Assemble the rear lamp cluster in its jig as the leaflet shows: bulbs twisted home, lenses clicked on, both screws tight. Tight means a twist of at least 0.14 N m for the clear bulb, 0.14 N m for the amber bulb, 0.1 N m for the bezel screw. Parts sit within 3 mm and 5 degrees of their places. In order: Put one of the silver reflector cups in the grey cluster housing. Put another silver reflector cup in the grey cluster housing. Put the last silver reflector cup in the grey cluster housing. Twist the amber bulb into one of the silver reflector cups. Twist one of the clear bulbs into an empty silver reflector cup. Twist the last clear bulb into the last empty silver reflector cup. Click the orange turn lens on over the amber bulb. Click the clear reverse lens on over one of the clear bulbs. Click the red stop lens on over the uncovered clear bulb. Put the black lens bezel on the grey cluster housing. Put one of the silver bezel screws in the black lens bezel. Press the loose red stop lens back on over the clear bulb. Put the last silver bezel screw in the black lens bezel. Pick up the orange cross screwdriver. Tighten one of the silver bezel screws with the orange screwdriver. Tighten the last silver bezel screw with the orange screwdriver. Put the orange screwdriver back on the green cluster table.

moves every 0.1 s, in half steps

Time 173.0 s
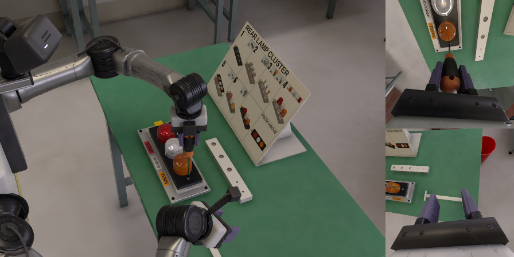C544 R515732408557569544561500420048e464723313 L493740482501600499600499507031e432707535

L500504500
hold
hold
L500504500500520500500
L500504500502542499500
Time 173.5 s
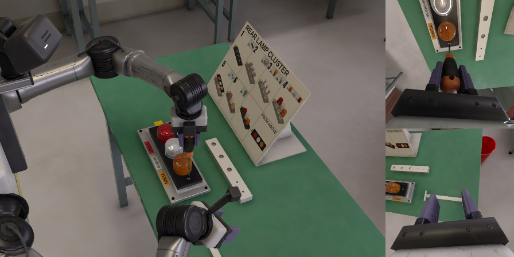C544 R515732408557569544561500420048e464723313 L493740482501600499600499502031e432707535

L499504498502560499500
L499504498502572499500
L499504498502580499500
L499504498500582500500
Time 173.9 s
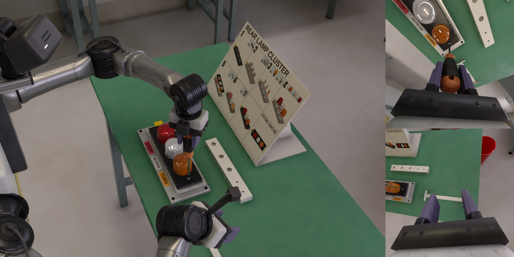C544 R515732408557569544561500420048e464723313 L493740482501600500589499454031e432707535

L499504498500582500500
L497504499502582499500
L497504499502582499500
L498504501500582500500
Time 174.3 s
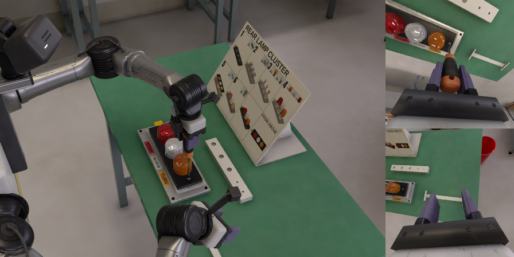C544 R515732408557569544561500420048e464723313 L493740482501600500548499412031e432707535

L500504500501582502500
L498504501503584501500
L497504499502598499500
L496504501502612499500
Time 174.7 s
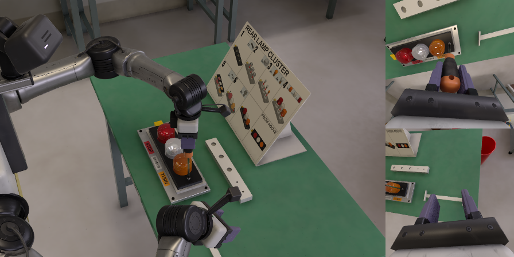C544 R515732408557569544561500420048e464723313 L493740482501600500487500401031e432707535

L498504501502620499500
L498504501501622502500
L499504503503624501500
L499504503502624499500
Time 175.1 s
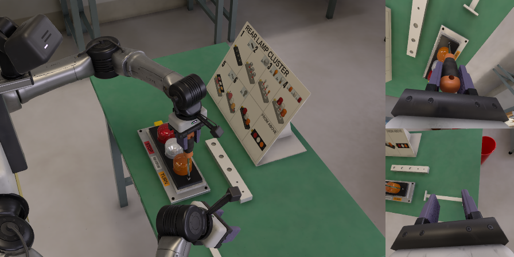C544 R515732408557569544561500420048e464723313 L493740482501600500415501447031e432707535

L499504503502622499500
L499504503502622499500
L499504503503622501500
L501504502503622501500
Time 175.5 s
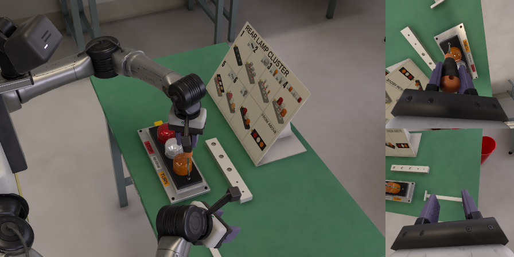C544 R515732408557569544561500420048e464723313 L492740482501600500405501532031e432707536

L501504502503622501500
L499504503502622499500
L501504502502622499500
L501504502503618501500
